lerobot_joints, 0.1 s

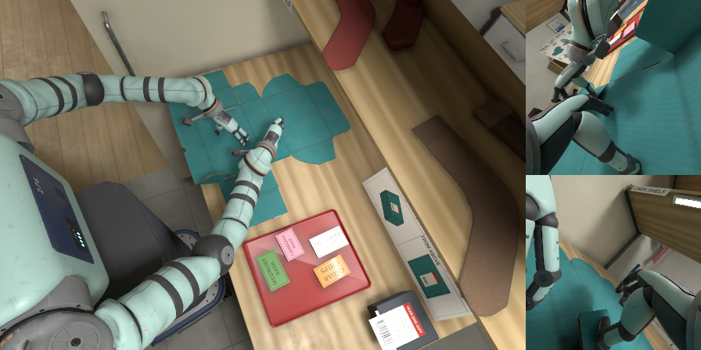R joints 51 -1 -48 40 -17 -15 71, 613 98 37, 43 30 -85, 76 39 52, 29, tips 13 11 91, 13 68 92, 5 36 63. L joints 30 38 -35 86 81 -63 -12, 485 174 13, 2 -2 -100, -57 82 -3, 81, tips 13 8 103, 18 -89 104, 4 -90 105. Torso joints 348. Base. Camera 281 -315 912, 23 33 -92, 85 -53 2
{"right_j1.pos": 51.4, "right_j2.pos": -1.1, "right_j3.pos": -48.4, "right_j4.pos": 40.0, "right_j5.pos": -16.8, "right_j6.pos": -15.4, "right_j7.pos": 70.6, "right_grip.pos": 36, "right_thumb_x.pos": 13.0, "right_thumb_y.pos": 10.6, "right_thumb_z.pos": 90.5, "right_index_x.pos": 13.1, "right_index_y.pos": 68.4, "right_index_z.pos": 91.6, "right_middle_x.pos": 4.9, "right_middle_y.pos": 36.2, "right_middle_z.pos": 62.7, "left_j1.pos": 29.5, "left_j2.pos": 38.3, "left_j3.pos": -35.2, "left_j4.pos": 85.8, "left_j5.pos": 80.8, "left_j6.pos": -62.7, "left_j7.pos": -12.1, "left_grip.pos": 100, "left_thumb_x.pos": 13.2, "left_thumb_y.pos": 7.9, "left_thumb_z.pos": 102.7, "left_index_x.pos": 17.8, "left_index_y.pos": -89.0, "left_index_z.pos": 104.3, "left_middle_x.pos": 3.6, "left_middle_y.pos": -90.0, "left_middle_z.pos": 105.2, "t1.pos": 347.6, "forward.pos": 0.0, "left.pos": 0.0, "turn_left.pos": 0.0}

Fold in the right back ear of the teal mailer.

{"right_j1.pos": 52.6, "right_j2.pos": -2.5, "right_j3.pos": -48.4, "right_j4.pos": 36.0, "right_j5.pos": -19.6, "right_j6.pos": -13.2, "right_j7.pos": 73.0, "right_grip.pos": 36, "right_thumb_x.pos": 14.0, "right_thumb_y.pos": 10.0, "right_thumb_z.pos": 90.0, "right_index_x.pos": 13.1, "right_index_y.pos": 69.1, "right_index_z.pos": 91.6, "right_middle_x.pos": 4.9, "right_middle_y.pos": 36.2, "right_middle_z.pos": 62.8, "left_j1.pos": 29.8, "left_j2.pos": 37.5, "left_j3.pos": -35.9, "left_j4.pos": 84.0, "left_j5.pos": 80.3, "left_j6.pos": -63.0, "left_j7.pos": -12.1, "left_grip.pos": 86, "left_thumb_x.pos": 14.5, "left_thumb_y.pos": 6.5, "left_thumb_z.pos": 103.5, "left_index_x.pos": 17.8, "left_index_y.pos": -89.0, "left_index_z.pos": 104.3, "left_middle_x.pos": 2.6, "left_middle_y.pos": -83.6, "left_middle_z.pos": 107.2, "t1.pos": 347.4, "forward.pos": -0.1, "left.pos": 0.0, "turn_left.pos": 0.0}
